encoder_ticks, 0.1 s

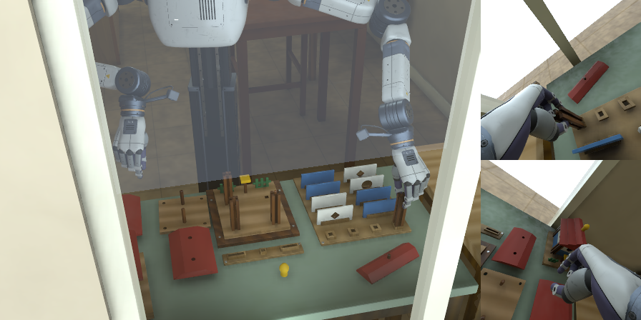R joints 68 38 -87 111 34 -77 78, 548 -108 200, 0 0 -100, 100 0 0, 11, tips 15 28 125, 15 65 125, 6 43 74, -10 40 66, -21 39 59. L joints 32 74 -59 81 50 -33 47, 525 562 93, 0 0 -100, -94 -35 0, 6, tips 14 -34 124, 18 -67 125, 6 -44 75, -10 -40 66, -21 -39 60. Torso joints 831. Base. Camera 1729 257 1066, -81 -8 -57, -6 100 -4
2824,2486,1063,3309,2439,1174,2935,11,15,28,125,15,65,125,6,43,74,-10,40,66,-21,39,59,2417,2891,1377,2973,2615,1675,2579,6,14,-34,124,18,-67,125,6,-44,75,-10,-40,66,-21,-39,60,831,0,0,2048

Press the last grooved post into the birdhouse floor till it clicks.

2824,2486,1063,3310,2439,1174,2935,11,15,28,125,15,65,125,6,43,73,-10,40,66,-21,39,59,2419,2897,1378,2981,2619,1670,2578,0,14,-40,122,18,-61,124,6,-43,74,-10,-40,66,-21,-39,59,831,0,0,2048
